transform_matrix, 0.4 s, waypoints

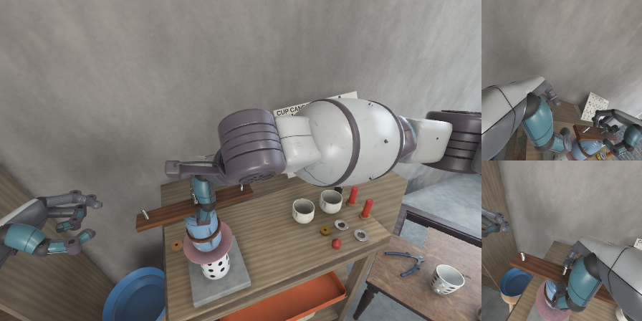R 719 62 291, 11 33 -94, 96 -28 1, 22, tips 25 29 133, 25 87 136, 9 56 79. L 795 250 327, -26 -89 -37, -96 28 0, 36, tips 23 -19 142, 23 -97 143, 8 -54 93. Camera 374 142 652, 69 -41 -59, -57 -81 -10
right matrix: 0.262 0.959 0.110 0.719 0.900 -0.284 0.331 0.062 0.349 0.013 -0.937 0.291; gripper: 0.022; thumb: 0.025 0.029 0.133; index: 0.025 0.087 0.136; middle: 0.009 0.056 0.079
left matrix: -0.106 -0.960 -0.261 0.795 -0.354 0.282 -0.892 0.250 0.929 -0.002 -0.370 0.327; gripper: 0.036; thumb: 0.023 -0.019 0.142; index: 0.023 -0.097 0.143; middle: 0.008 -0.054 0.093

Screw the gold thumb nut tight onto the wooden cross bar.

right matrix: 0.261 0.959 0.112 0.714 0.900 -0.284 0.332 0.047 0.350 0.014 -0.937 0.335; gripper: 0.033; thumb: 0.024 0.022 0.136; index: 0.023 0.094 0.138; middle: 0.009 0.056 0.087
left matrix: -0.107 -0.960 -0.261 0.795 -0.354 0.282 -0.892 0.250 0.929 -0.003 -0.370 0.328; gripper: 0.037; thumb: 0.023 -0.019 0.141; middle: 0.008 -0.054 0.092
